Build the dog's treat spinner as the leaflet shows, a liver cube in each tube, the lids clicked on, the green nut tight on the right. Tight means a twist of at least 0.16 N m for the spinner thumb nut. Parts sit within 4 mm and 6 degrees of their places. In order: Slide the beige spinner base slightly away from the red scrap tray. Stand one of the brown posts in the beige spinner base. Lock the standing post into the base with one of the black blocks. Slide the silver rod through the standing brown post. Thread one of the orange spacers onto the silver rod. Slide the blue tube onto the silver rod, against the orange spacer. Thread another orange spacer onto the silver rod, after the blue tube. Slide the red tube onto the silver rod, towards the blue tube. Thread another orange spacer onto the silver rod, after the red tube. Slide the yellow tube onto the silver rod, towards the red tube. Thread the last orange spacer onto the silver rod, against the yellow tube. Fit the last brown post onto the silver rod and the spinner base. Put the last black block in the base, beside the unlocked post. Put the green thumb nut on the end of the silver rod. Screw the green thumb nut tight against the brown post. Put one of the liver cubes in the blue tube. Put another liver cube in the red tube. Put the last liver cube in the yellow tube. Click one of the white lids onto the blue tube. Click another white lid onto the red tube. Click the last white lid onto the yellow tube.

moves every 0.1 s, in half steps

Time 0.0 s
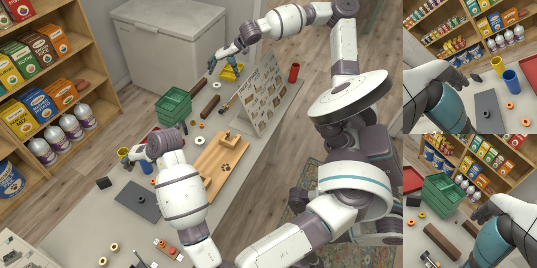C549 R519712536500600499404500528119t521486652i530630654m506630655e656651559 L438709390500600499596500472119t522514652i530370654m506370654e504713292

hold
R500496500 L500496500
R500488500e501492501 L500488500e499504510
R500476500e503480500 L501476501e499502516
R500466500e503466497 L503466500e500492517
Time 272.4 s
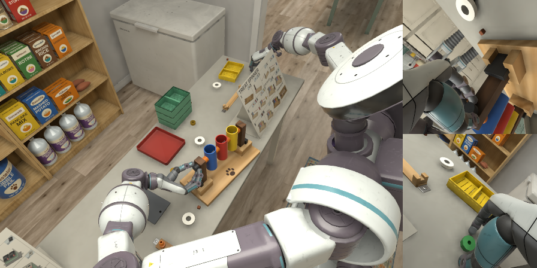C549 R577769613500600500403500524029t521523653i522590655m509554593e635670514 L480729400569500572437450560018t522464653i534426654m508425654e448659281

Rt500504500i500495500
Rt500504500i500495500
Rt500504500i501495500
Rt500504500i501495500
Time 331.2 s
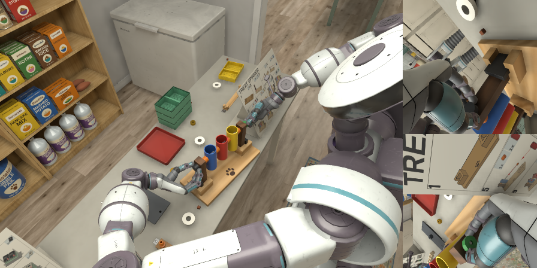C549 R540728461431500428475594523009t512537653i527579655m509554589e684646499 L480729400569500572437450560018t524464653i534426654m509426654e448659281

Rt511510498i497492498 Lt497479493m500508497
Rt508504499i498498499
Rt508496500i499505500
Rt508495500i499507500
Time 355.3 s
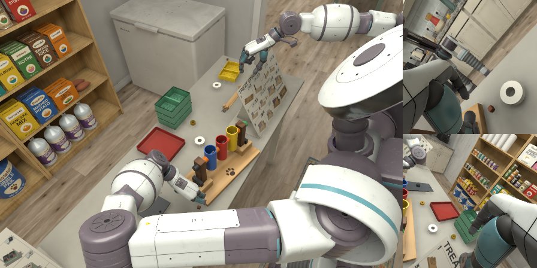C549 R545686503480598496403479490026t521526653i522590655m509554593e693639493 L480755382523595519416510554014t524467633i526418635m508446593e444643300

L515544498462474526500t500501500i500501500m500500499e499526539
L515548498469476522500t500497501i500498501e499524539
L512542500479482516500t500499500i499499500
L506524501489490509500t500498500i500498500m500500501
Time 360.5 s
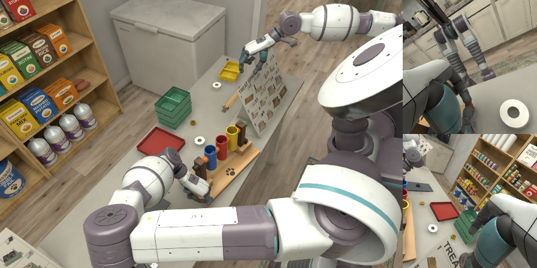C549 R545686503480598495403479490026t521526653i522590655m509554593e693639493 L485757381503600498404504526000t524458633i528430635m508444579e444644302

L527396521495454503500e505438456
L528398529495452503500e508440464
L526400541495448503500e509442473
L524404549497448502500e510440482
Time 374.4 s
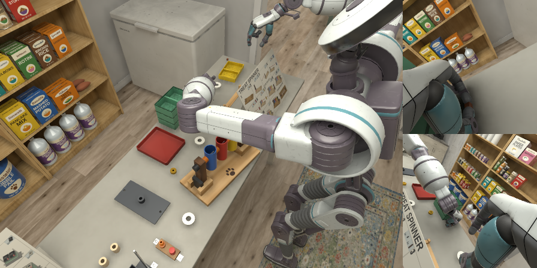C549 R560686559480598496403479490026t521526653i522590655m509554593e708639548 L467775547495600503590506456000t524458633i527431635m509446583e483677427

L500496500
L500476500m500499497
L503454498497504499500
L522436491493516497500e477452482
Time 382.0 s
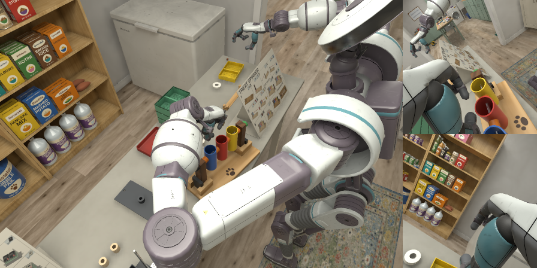C549 R545712601456590509420457540036t523522639i521601651m509554593e697646556 L502707430504600503441505420017t524469634i526417635m509446587e479645298

R470560588501506516500t501506494i503491484 L424458437503460501500t500497499m500499505e566492413
R474562583500502512500t500506499i502491490 L427470437502462499500i500501500e564498422
R478554580501500509500i501496495 L431474444502464499500t500499500
R480546569499500506500t500501500i501497499 L442482454503470501500m500500501
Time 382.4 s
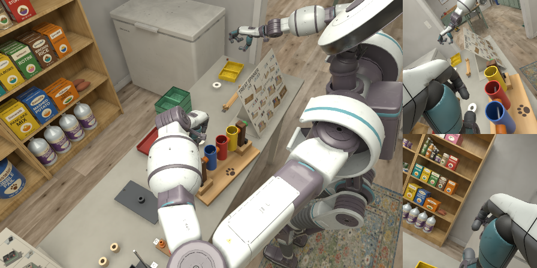C549 R539724617449585510425450542023t524528634i525590635m509554593e687653561 L487699417504600507465507407015t524466633i526417635m509445592e493644281

R485536552499498503500t500498500i500497500 L457488466503478501500
R488522541t500499500 L468490473503484501500
R491520534t500501500i500499500 L472490475502486499500
R491524531499498498500t501506498i501495498m500500497 L472490475500484500500
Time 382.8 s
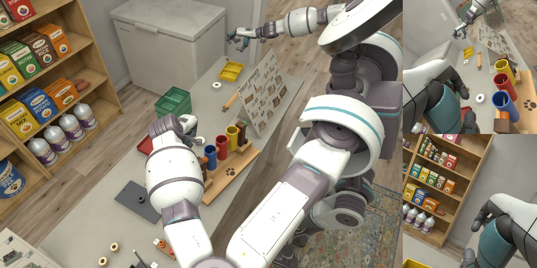C549 R537730626447584509425449541022t524528634i525587635m509554593e679653565 L479697411503600509478509403014t524466633i526417635m509446593e500645274

R491526531t500501500i500500499m499500500 L470492474501484502500
R488540548498496494500i500501500m500500501e442500518 L455486462503478501500
R484564565497492488500e410502526 L436480444506468498500
R478572578498488478500i500501501 L421474432509460499500
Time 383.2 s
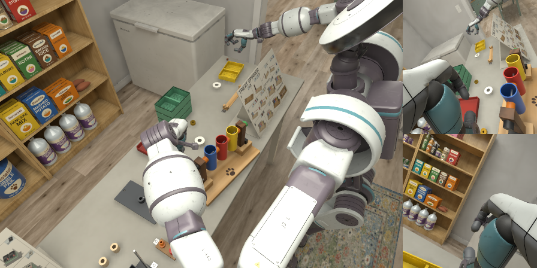C549 R534738635450586506421452539021t524529633i525587635m509554593e666653569 L470693403501599512494512401014t524466633i526417635m509446593e507645268

R482586576497488466500 L419480428507460500500
R485576573499490458500e345482517 L419472428508462502500
R492582566500494448500e341498506 L425476429510462501500
R497574552502496451500e361512498 L437480438507468500500
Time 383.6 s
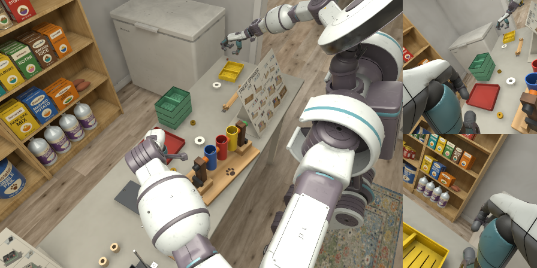C549 R533756650475597501409476533021t524529634i525587635m509554593e636652572 L454689389498598518522518404014t524466633i526417635m509446593e519646260

R498558534503498460500e390518491 L452484454506476501500
R502536518503500475500e436514496 L472492475503486501500
R498512508 L489494490
R503506501
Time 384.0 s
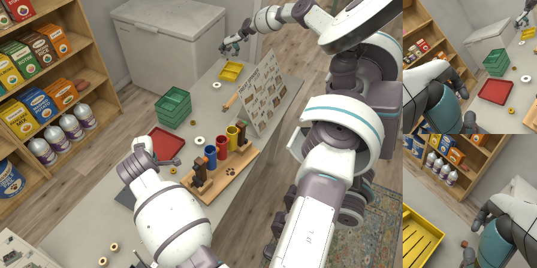C549 R533765655494600501405494531021t524529634i525587635m509554593e621656571 L447687382496598520533520408014t524466633i526417635m509446593e523646258

hold
Rt500501500i500499500
R495516503t500505500i500495500
R489530509e479544492
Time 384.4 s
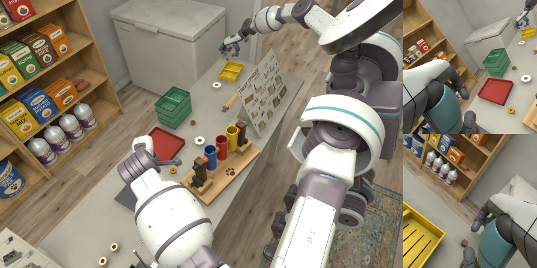C549 R533765655494600502405494532020t524530634i525586635m509554593e620656571 L447686382495598520533520408014t524466633i526417635m509446593e523646258

R489542509e476558489
R493540507500502500500t500502500i500498500e484552489
R498528504t500498499m500500499e491534494
R500512500t501502498i501494498m500500497
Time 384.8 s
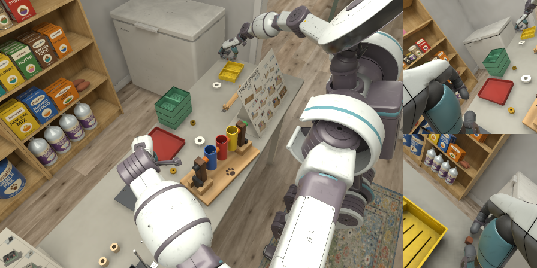C549 R531773657494600502406494532014t524534633i526582635m509554593e616667569 L447687382496598520533520408014t524466633i526417635m509446593e523646258

Rt500499500i500499500m500500499
Rt500501500i500499500
Rt500500501i500503501m500500502
R500504500 L500500500
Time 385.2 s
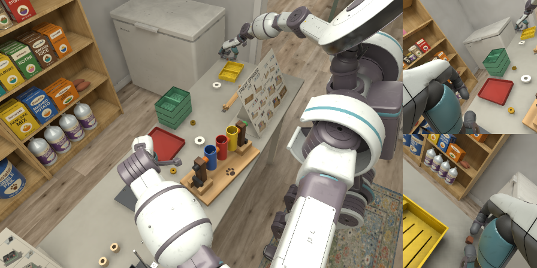C549 R531773656494600502406494532013t524534633i526580635m509554592e616667569 L447687382496598520533520408014t524466633i526417635m509446593e523646258

R500506500i500502500
R500508500
R500510500
R500510500
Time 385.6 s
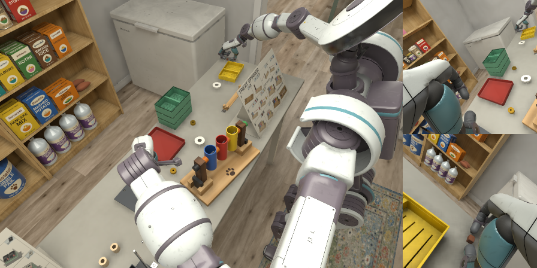C549 R531775656494600502406494532013t524534633i526582635m509554593e616668569 L447686382496598520533520408014t524466633i526417635m509446593e523646257

R498508501
R500500500
hold
hold
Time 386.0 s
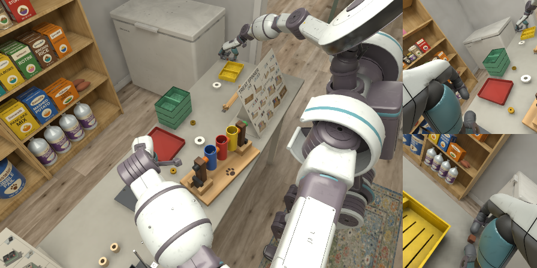C549 R531775656494600502406494532013t524535633i526582635m509554593e616668569 L447687382496598520533520408014t524466633i526417635m509446593e523646257

hold
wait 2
R498500501t500503500i500497500
Rt499505500i500495500
hold
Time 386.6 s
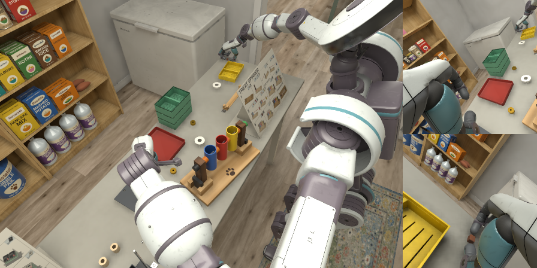C549 R531775656494600502406494532011t525536633i526581635m509554593e615668569 L447686382496598520533520408014t524466633i526417635m509446593e523646257

Rt500503500i501495500
Ri500495500
hold
Rt500502500i500495500
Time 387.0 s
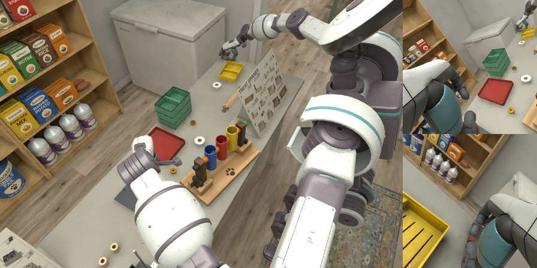C549 R531775656494600502406494532004t524540633i527574635m509554593e615668569 L447686382496598520533520408014t524466633i526417635m509446593e523646257

Rt500503500i501495500
Rt500504500i501495500
Rt500500499i500499499m500500499
Rt500503498i500498498m500500497
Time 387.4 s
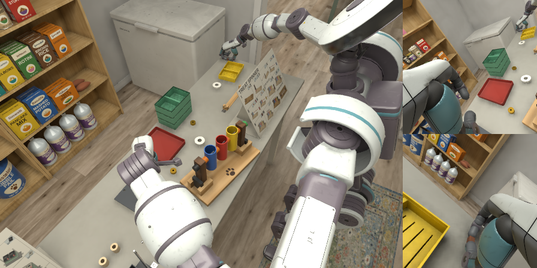C549 R531775656494600502406494532001t524541634i527571636m509554593e615668569 L447686382496598520533520408014t524466633i526417635m509446593e523646257

Rt501505497i501496497m500499496
Rm500499496
Rt501506498i501494498m500500496
Rm500500496
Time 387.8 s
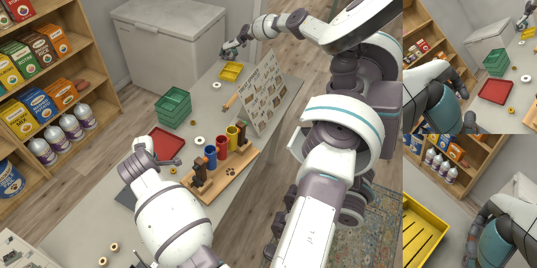C549 R531775656494600502406494532000t524542632i528570635m509554588e615668569 L447686382496598520533520408014t524466633i526417635m509446593e523646257

Rm500500496
Rt501506498m500500496
Rm500500496
hold
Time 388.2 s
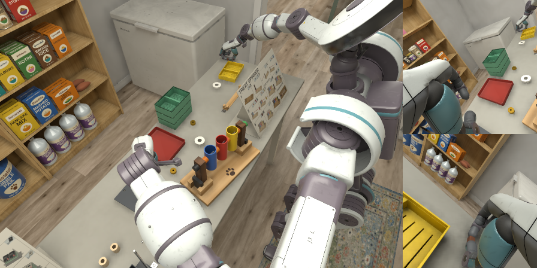C549 R531775656494600502406494532000t524542633i527570635m509554583e615668569 L447686382496598520533520408014t524466633i526417635m509446593e523646257

R500490500m500500497
R499468498500498500500
R494446487499492498500m500501498e526458512
R488438463496482498500
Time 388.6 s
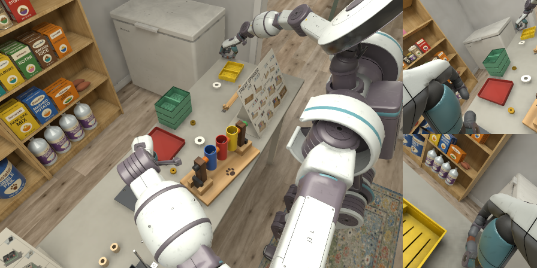C549 R531769656494600502405494530000t524542633i527570635m509554580e618663570 L447686382496598520533520408014t524466633i526417635m509446593e523646257

R481442436494470494500m500502498
R474450415493458493500e523462507
R472462399493452493500e516474506
R472470392490448492500
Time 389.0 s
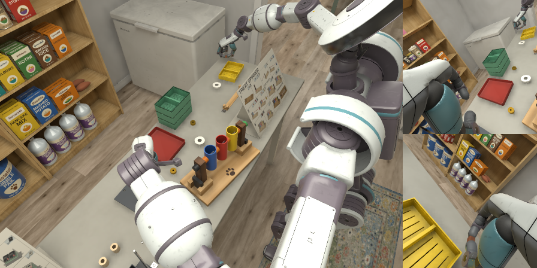C549 R526759639499600498400499504000t524542633i527570635m509556578e624655572 L447687382496598520533520408014t524466633i526417635m509446593e523647257

R471470391491448494500
R473474389491446494500
R474476388493446493500
R474476388493446493500
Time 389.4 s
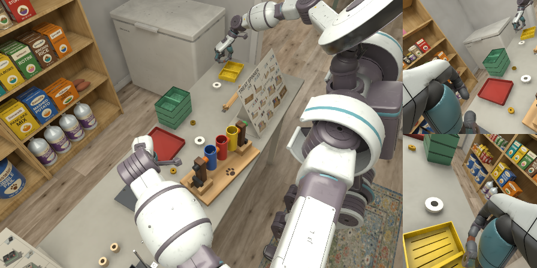C549 R522753617504600495405503468000t524542633i527570635m509556578e623650572 L447686382496598520533520408014t524466633i526417635m509446593e523646257

R476476387492446495500
R478476386492444495500e469482496
R479476385492444495500e464478495
R479476385495444496500
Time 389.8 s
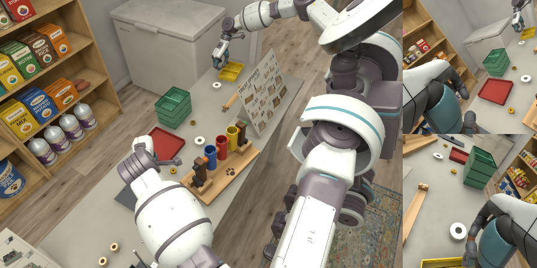C549 R517748594509599495425504434000t524542633i527570635m509556578e619645571 L447686382495598520533520408014t524466633i526417635m509446593e523646257

R482478386495442496500
R482474386493442497500
R484474385493442497500
R485474386494442499500
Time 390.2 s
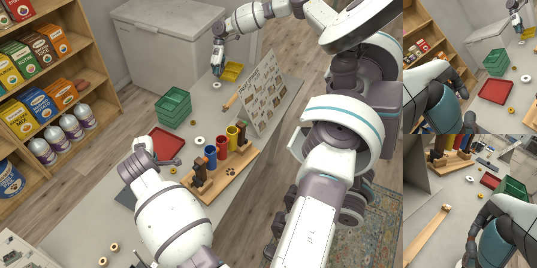C549 R515743571512599497457503410000t524542633i527570635m509556578e612642570 L447686382496598520533520408014t524466633i526417635m509446593e523646257

R487474385494440499500e446480487
R488474384494440499500
R488472384494440499500
R489472386494440499500
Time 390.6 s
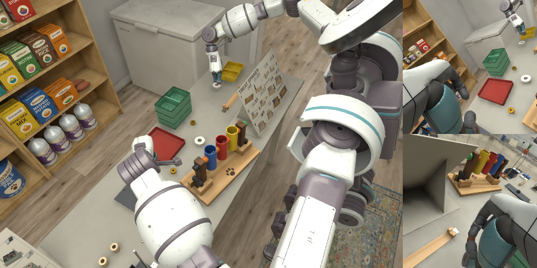C549 R513737548512599500497501400000t524542633i527570635m509556578e603638567 L447686382496598520533520408014t524466633i526417635m509446593e523646257

R492472387494440499500
R493472388496440500500e437480476
R496472389494440502500e435476472
R497472391494440502500e434480471
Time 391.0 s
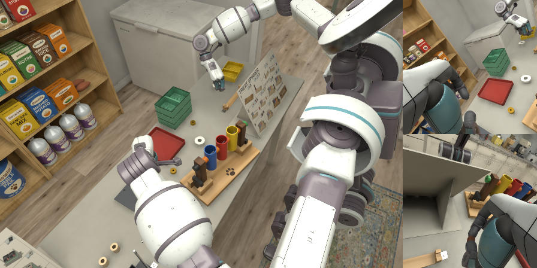C549 R511731526510599503539499408000t524542633i527570635m509556578e591633563 L447686382496598520533520408014t524466633i526417635m509446593e523646257

R499472394496440500500
R501474397496440500500
R502470402496440500500
R503472404496440500500
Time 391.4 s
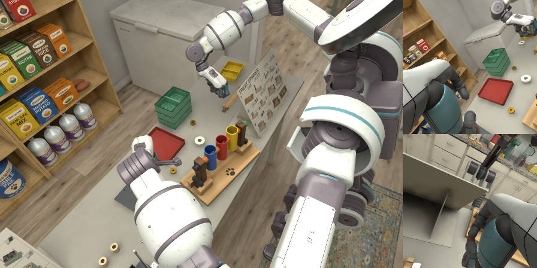C549 R512725505507600504574497433000t524542633i527570635m509556578e579630557 L447686382496598520533520408014t524466633i526417635m509446593e523646257

R505472407496440500500
R509470409496440500500e439476456
R512472414494442499500e442470454
R513472416494442499500e439460444
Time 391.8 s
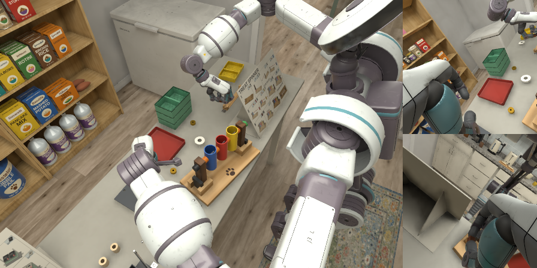C549 R514720487505600503595496470000t524542633i527570635m509556578e566625548 L447686382496598520533520408014t524466633i526417635m509446593e523646257

R512472419497442499500e444462445
R514472420497440499500e446468444
R514474420496440498500
R515474422496442498500
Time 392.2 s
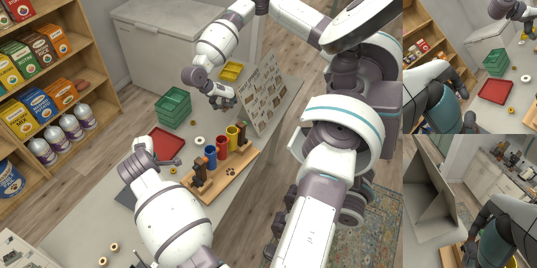C549 R516714470504600502599496512000t524542633i527570635m509556578e555618536 L447687382496598520533520408014t524466633i526417635m509446593e523646257

R515474422499442498500
R514476425499442498500
R513480423499440498500
R513486423501442497500e451484429
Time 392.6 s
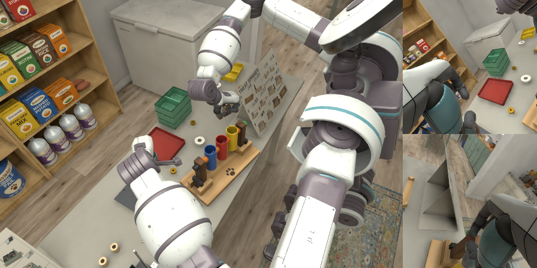C549 R519709455504600503586495552000t524542633i527570635m509556578e545615524 L447686382496598520533520408014t524466633i526417635m509446593e523646257

R510500434501450497500e456490433
R507526458501468497500t502505499i501494497
R504536481500484500500
R502524496
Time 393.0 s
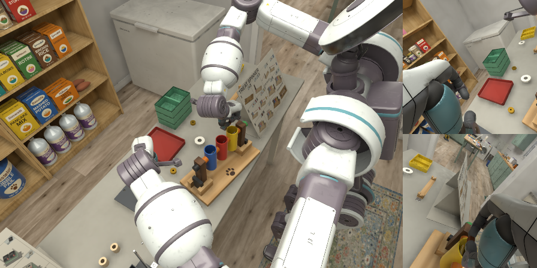C549 R521713445505600505569493572001t525542633i527570635m509556578e537616514 L447687382496598520533520408014t524466633i526417635m509446593e523646257

hold
hold
R502500499
hold
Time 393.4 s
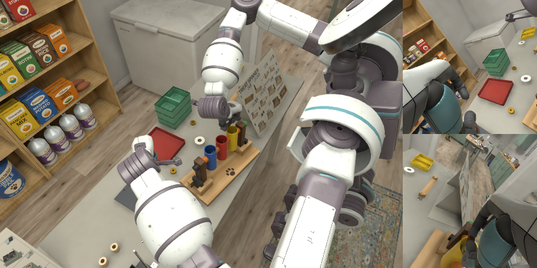C549 R521713445504600505569494572001t525542633i527570635m509556578e537616514 L447686382496598520533520408014t524466633i526417635m509446593e523646258

R499502498
R500510500
R502518503499502498500
R504520502497504499500
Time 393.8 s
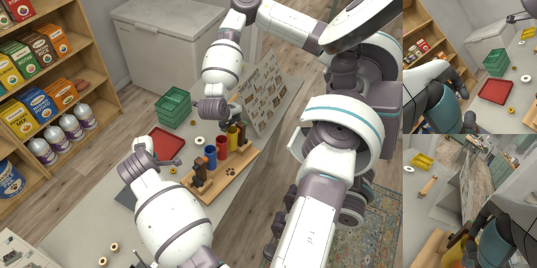C549 R521715445505600505569493572001t525542633i527570635m509556578e537617514 L447686382496598520533520408014t524466633i526417635m509446593e523646257

R504518502498506501500
R503512501
hold
hold
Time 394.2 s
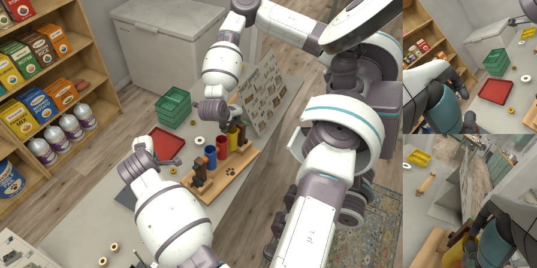C549 R522718445504600504571494570001t525542633i527570635m509556578e537619515 L447686382496598520533520408014t524466633i526417635m509446593e523646257

hold
Lt500503504i499496506
Lt500514515i497483516
Lt500527520i496465518
Lt499540514i497460510
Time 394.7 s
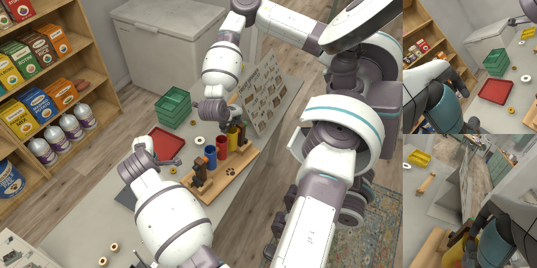C549 R522718445504600504571494570001t525542633i527570635m509556578e537619515 L447686382496598520533520408037t524480647i522399652m509446593e523646257

Li499475502
Lt498519499i501488498
Lt498508498
Lt498505499i500497499
